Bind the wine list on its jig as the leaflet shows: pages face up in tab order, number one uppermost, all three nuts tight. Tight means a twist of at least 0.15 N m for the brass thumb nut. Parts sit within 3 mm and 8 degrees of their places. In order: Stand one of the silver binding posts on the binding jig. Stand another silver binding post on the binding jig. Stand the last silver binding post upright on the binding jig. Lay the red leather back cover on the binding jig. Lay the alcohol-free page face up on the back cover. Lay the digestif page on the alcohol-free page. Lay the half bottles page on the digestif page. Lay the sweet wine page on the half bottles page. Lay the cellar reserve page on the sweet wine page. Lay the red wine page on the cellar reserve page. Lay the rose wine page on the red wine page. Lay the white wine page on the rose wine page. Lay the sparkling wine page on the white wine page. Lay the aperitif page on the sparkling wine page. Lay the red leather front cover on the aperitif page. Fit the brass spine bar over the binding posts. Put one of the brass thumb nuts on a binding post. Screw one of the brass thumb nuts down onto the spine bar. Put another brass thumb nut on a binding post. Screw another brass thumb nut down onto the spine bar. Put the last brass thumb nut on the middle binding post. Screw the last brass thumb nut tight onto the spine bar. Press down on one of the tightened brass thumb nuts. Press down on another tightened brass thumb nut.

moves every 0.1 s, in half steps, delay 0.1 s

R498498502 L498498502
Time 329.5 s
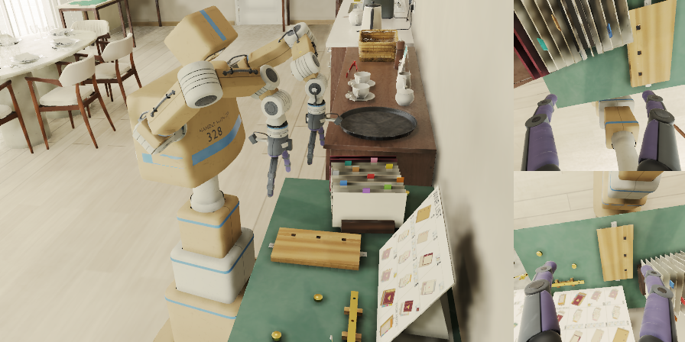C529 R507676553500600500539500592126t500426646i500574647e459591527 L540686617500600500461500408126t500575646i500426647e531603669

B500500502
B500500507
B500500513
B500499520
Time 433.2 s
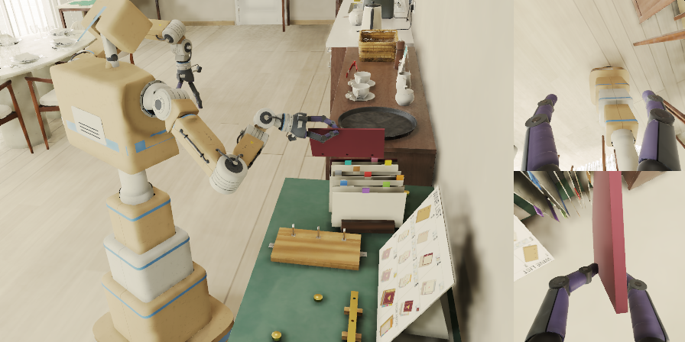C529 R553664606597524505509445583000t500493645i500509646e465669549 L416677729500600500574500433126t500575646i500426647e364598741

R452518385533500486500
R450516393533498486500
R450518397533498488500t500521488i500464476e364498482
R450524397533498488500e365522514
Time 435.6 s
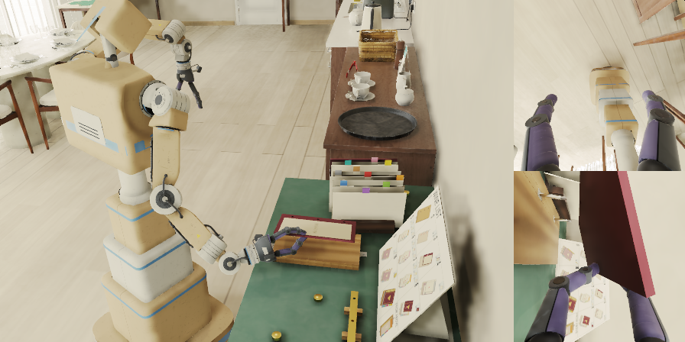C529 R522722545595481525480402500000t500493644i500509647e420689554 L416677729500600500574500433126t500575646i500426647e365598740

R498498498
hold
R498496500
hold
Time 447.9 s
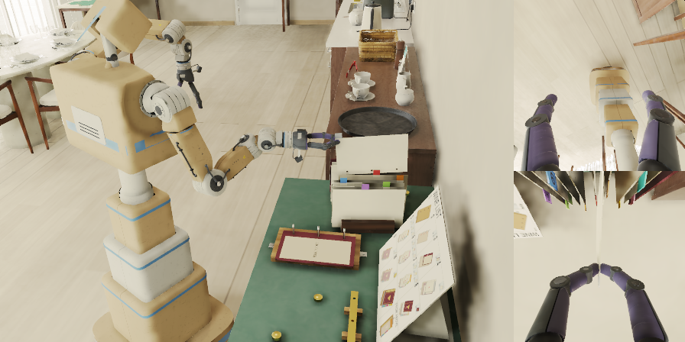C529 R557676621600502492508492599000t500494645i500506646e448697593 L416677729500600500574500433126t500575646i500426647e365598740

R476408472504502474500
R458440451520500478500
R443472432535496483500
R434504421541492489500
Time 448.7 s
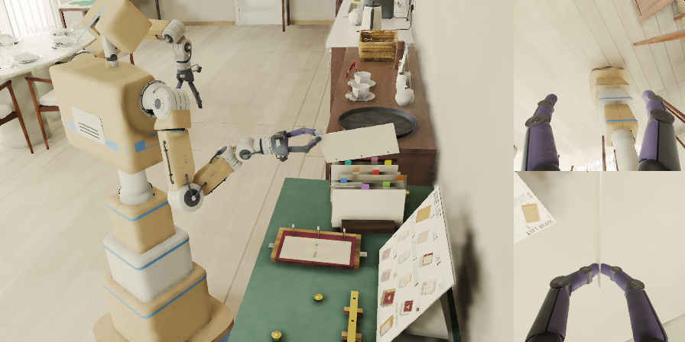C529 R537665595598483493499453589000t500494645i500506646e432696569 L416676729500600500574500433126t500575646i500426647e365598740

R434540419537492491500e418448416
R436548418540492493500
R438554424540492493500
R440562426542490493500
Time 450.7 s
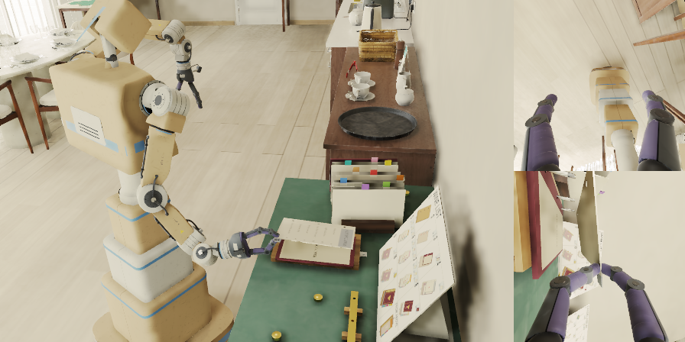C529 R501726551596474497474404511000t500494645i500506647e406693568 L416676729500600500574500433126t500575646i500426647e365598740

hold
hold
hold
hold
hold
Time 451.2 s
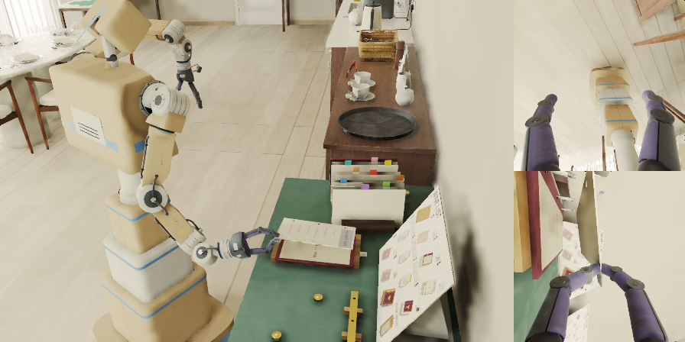C529 R501726551596474497474404511000t500494645i500506647e406693567 L416677729500600500574500433126t500575646i500426647e365598740

hold
hold
hold
Rt500521488i500464474
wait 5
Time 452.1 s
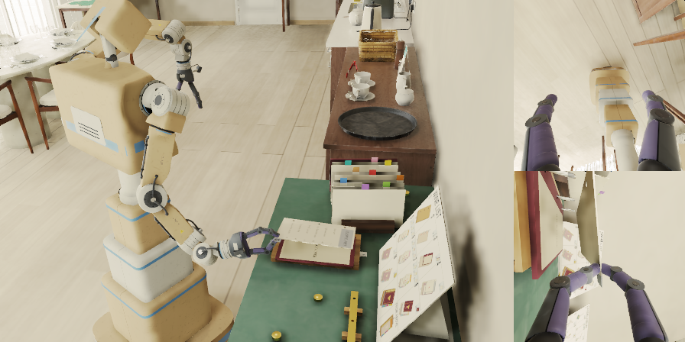C529 R501726551596474497474404511000t500494645i500506646e406693567 L416677729500600500574500433126t500575646i500426647e365598740

hold
hold
hold
hold
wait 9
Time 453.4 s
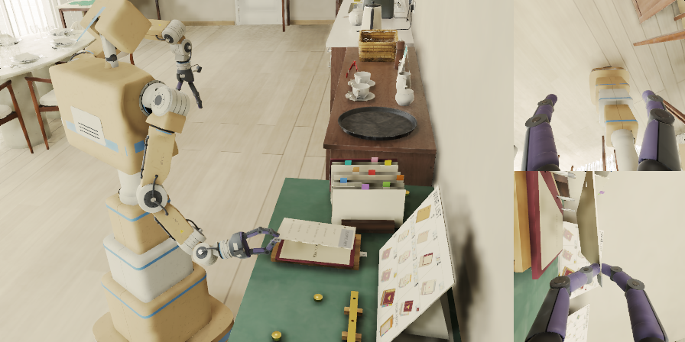C529 R501726551596474497474404511000t500494645i500506646e406693567 L416677729500600500574500433126t500575646i500426647e365598740

hold
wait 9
R498512500502496494500
R498528502503494492500
R500530502504496494500
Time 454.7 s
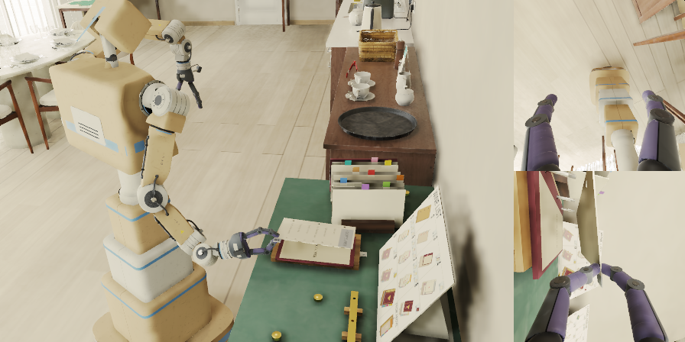C529 R501727551596473498473404511000t500494645i500506646e408694569 L416676729500600500574500433126t500575646i500426647e365598740

R500522502
R496520500498500506500
R496522498497502516500
R498522498496504524500
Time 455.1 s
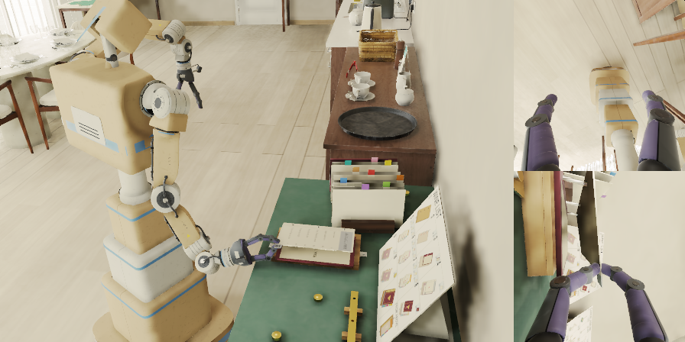C529 R502734551596472499472404509000t500494645i500506646e415697573 L416677729500600500574500433126t500575646i500426647e365598740

R498520498494504529500
R496514500494504531500t500520489i500463473
R496510500498506532500
R496506500498506532500
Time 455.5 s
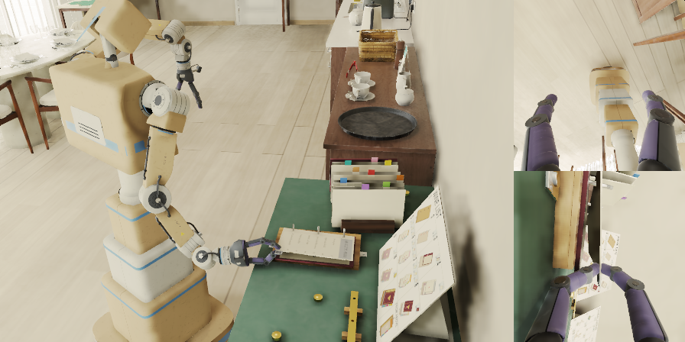C529 R502739551600491497491401513000t500494645i500506646e407693565 L416676729500600500574500433126t500575646i500426647e365598740

R496504502498504530500e478460447
R496502502499502518500
hold
hold
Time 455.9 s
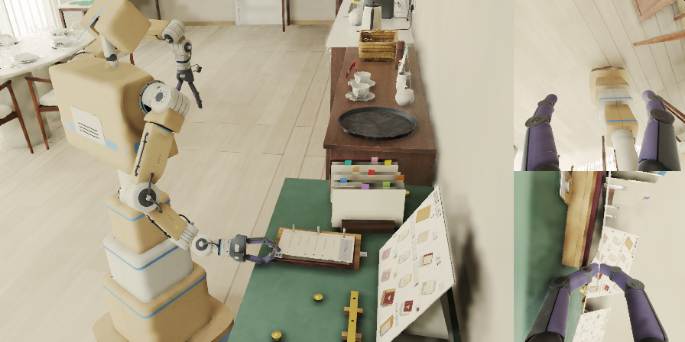C529 R502741551599510494511402514000t500493645i500505646e402685556 L416676729500600500574500433126t500575646i500426647e365598740

hold
Rt500511494i500480489
Rt500501500i500499500
Rt500498500i500502500
Rt500496500i500503500
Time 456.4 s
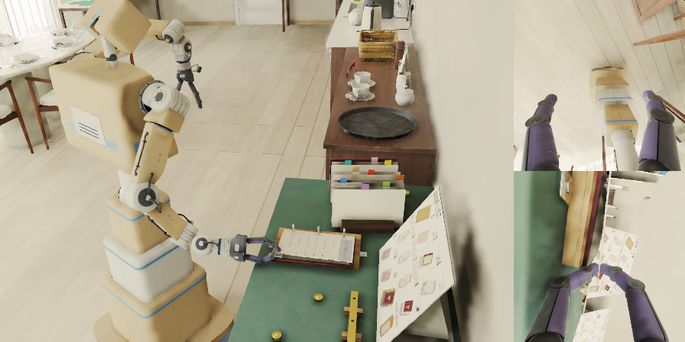C529 R501740551599511494511402514000t500493646i500507647e402685556 L416677729500600500574500433126t500575646i500426647e365598740

Rt500495500i500502499
hold
Rt500495501
Rt500494502
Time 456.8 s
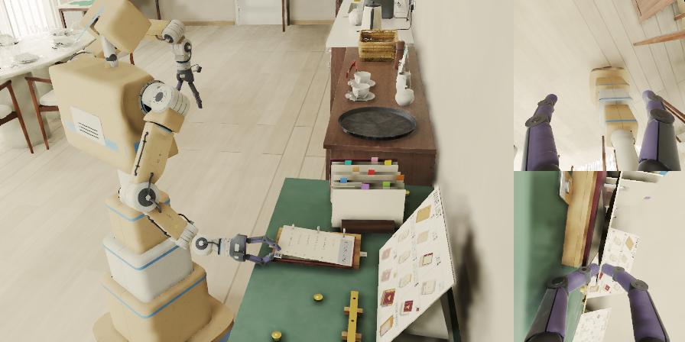C529 R501740551599511494511402514001t500492644i500510646e402685555 L416677729500600500574500433126t500575646i500426647e365598740

Rt500493502
Rt500493502
R491500493t500492502
R479498484t500492503
R469494484498500500500t500492503
R464486495492498501500t500494502
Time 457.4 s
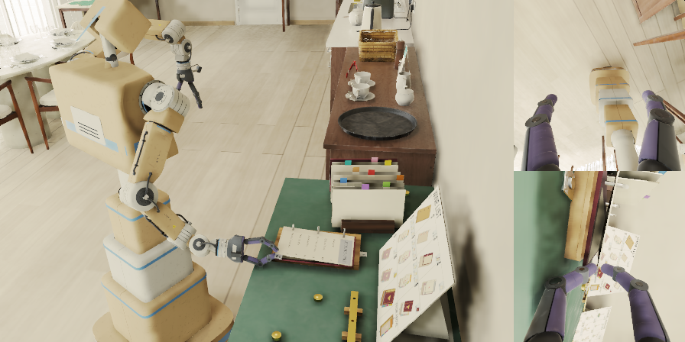C529 R499740550599511494512402514006t500487646i500510646e400684555 L416677729500600500574500433126t500575646i500426647e365598740

R481474517480498499500
R519468543466498500500t500503499i500502500
R547464561458496501500t500505499
R557462566454494501500
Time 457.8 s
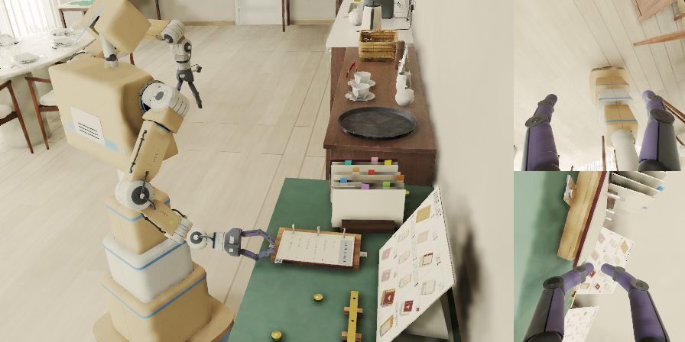C529 R499735555599511493513406532010t500484646i500511646e398681553 L416676729500600500574500433126t500575646i500426647e365598740

R559462570452494501500
R557464568452496503500
R557466568452496503500
R557470570450496502500
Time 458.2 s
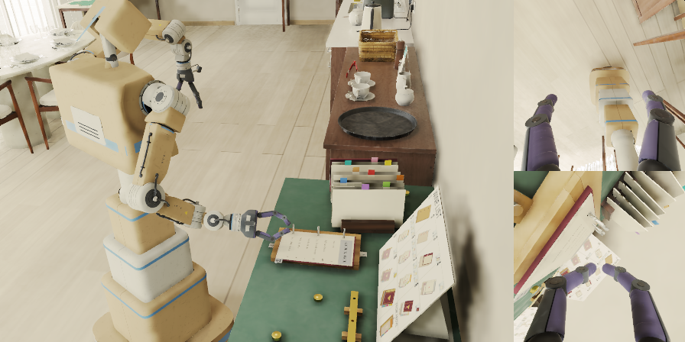C529 R512728570599511493513423563008t500488646i500512646e405685553 L416677729500600500574500433126t500575646i500426647e365598740

R557476570450494502500
R559480572450494504500
R559486570452496503500
R559492570452496503500
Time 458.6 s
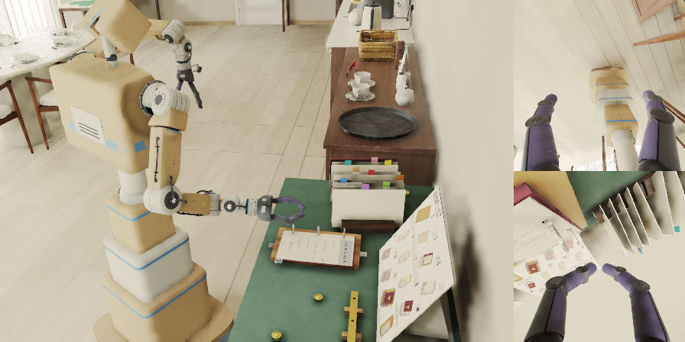C529 R525724585599510492512452587008t500488646i500512646e416691559 L416677729500600500574500433126t500575646i500426647e365598740

R559498570452496503500
R559502572452496505500
R555504564456496505500
R544504551464496503500
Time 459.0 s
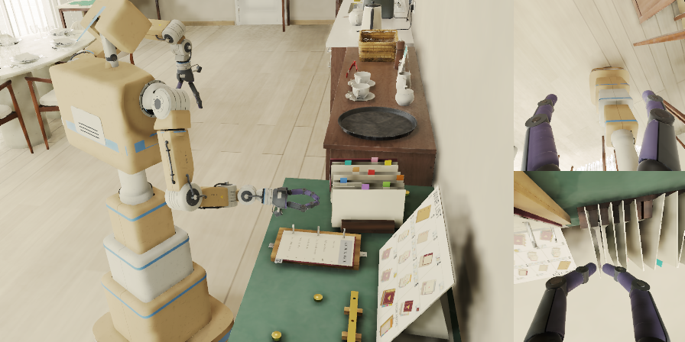C529 R539725600599510491510485598008t500488646i500512646e430697571 L416677729500600500574500433126t500575646i500426647e365598740

R527502534476498502500
R509498515
R498496504498498502500
hold
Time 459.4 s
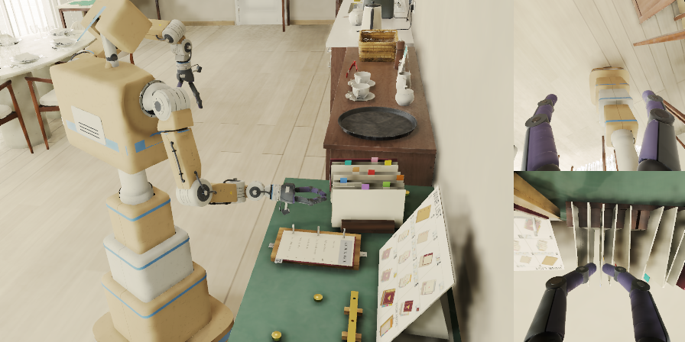C529 R544726606599510491509500600008t500488646i500512646e437698579 L416677729500600500574500433126t500575646i500426647e365598740

R498498498500500500500
R498498500
hold
R500482500500500504500
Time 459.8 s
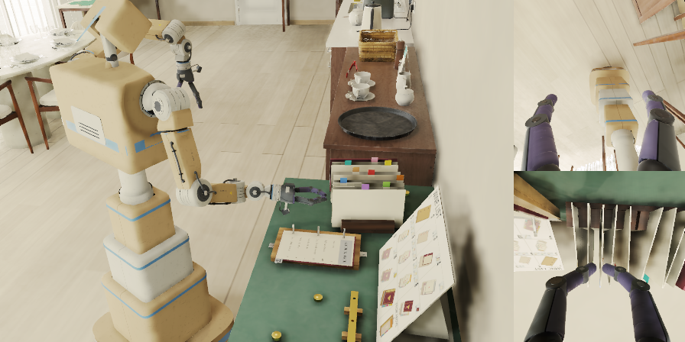C529 R544726606599510491509500600008t500488646i500512646e437698578 L416676729500600500574500433126t500575646i500426647e365598740

R506458502499502510500
R514444503499502514500e525492480
R522442502499500514500e533490486
R528458502499500510500
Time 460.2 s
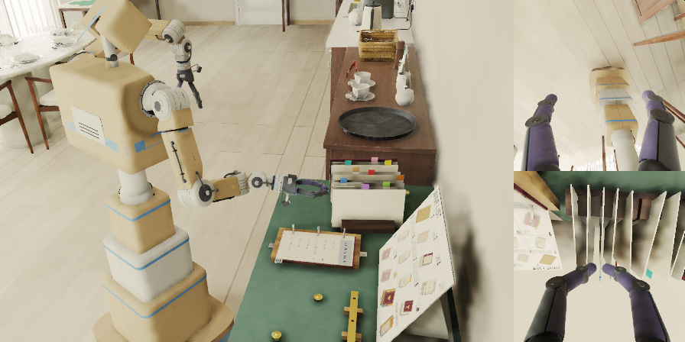C529 R547718607598518490510501600008t500488646i500512646e439697576 L416677729500600500574500433126t500575646i500426647e365598740

R532478500
R524492496
R510496497
hold
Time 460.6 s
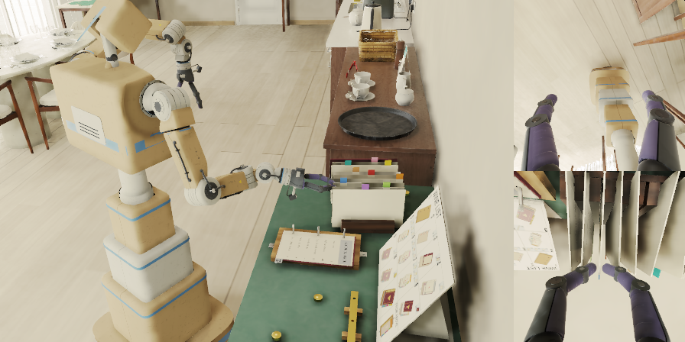C529 R553715606597521490510502599007t500488646i500512646e444696575 L416677729500600500574500433126t500575646i500426647e365598740

hold
R498496500
R498496500
hold
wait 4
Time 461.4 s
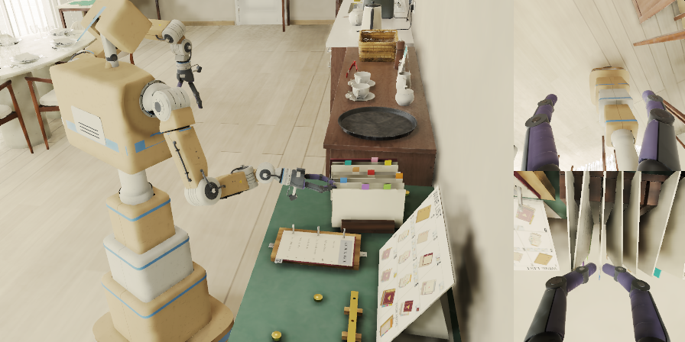C529 R553715606597521490510502600007t500488646i500512646e445696575 L416676729500600500574500433126t500575646i500426647e365598740

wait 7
Rt500505500i500496500
hold
Rt500505500
Rt500504500i500496500
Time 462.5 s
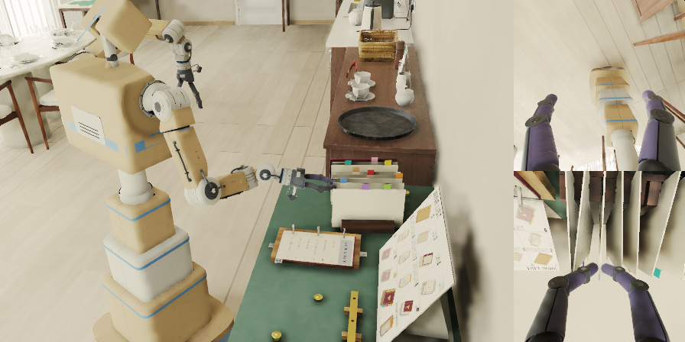C529 R553715606597521490510502600002t500491646i500509646e445696575 L416676729500600500574500433126t500575646i500426647e365598740

Rt500503498i500495498
Rt500512493i500481490
Rt500520488i500470481
Rt500523486i500467478
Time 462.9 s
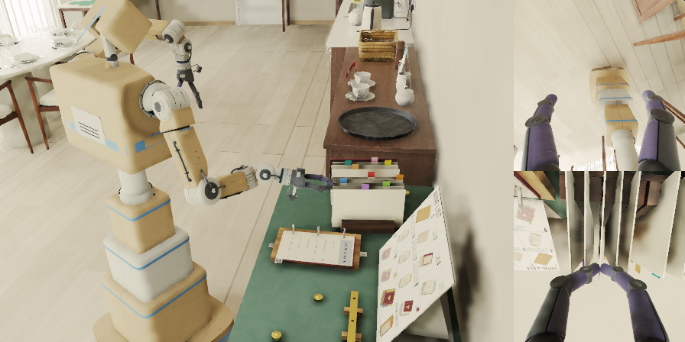C529 R553715606597521490510502600000t500494645i500507646e445696575 L416676729500600500574500433126t500575646i500426647e365598740

R498484500
R496460500
R496436500500500496500
R498414500499500490500
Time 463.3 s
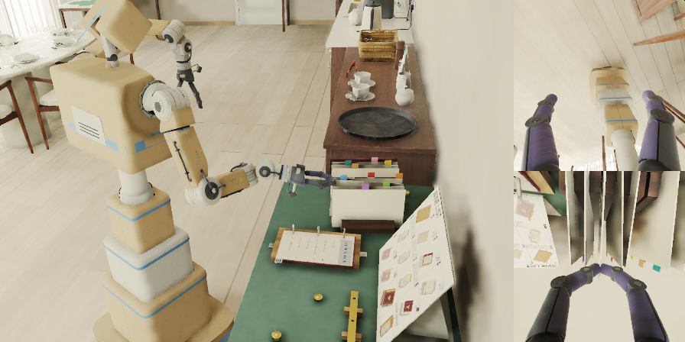C529 R553710606597521490509502600000t500495645i500507645e445696574 L416677729500600500574500433126t500575646i500426647e365598740

R498402500499500484500
R496396500498500478500
R496392500498500474500
R496392498496500472500
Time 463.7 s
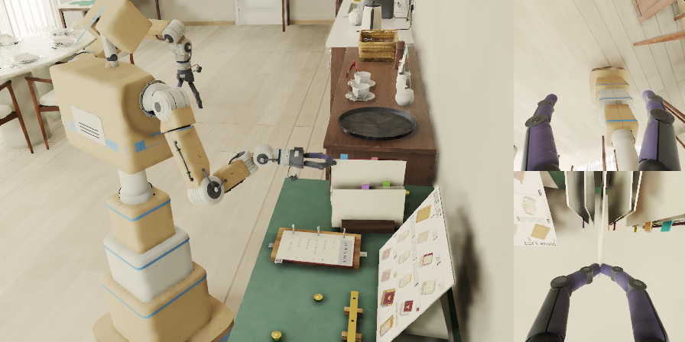C529 R553689607599509491509502600000t500495645i500507645e447694573 L416677729500600500574500433126t500575646i500426647e365598740

R491398493498500472500
R481412481502500470500
R468436468512498473500
R456470453531494480500
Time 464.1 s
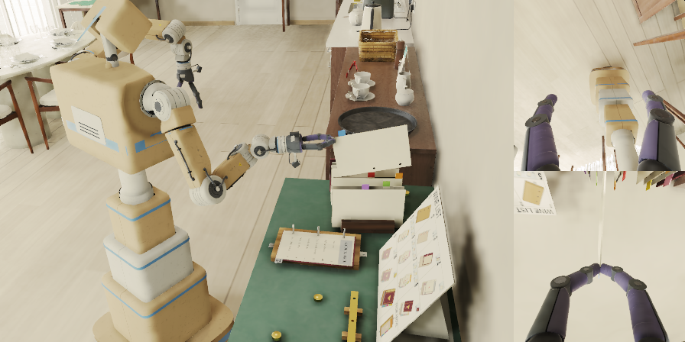C529 R550669604599489491509500600000t500495645i500507645e449693571 L416677729500600500574500433126t500575646i500426647e365598740

R446498442543492487500e451484433
R437520434545490491500e436476426
R433532429545490491500e427470427
R432538427545490491500e421464436
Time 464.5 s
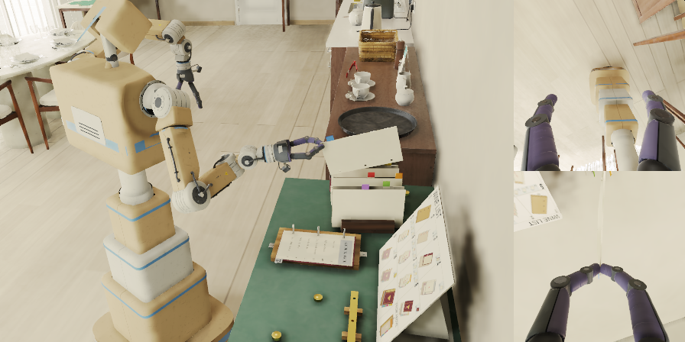C529 R539670591598484493502469595000t500495645i500507645e438689557 L416676729500600500574500433126t500575646i500426647e365598740

R432542427547490491500e424462447
R435550429547490491500
R437554432547488491500
R441558436547488491500
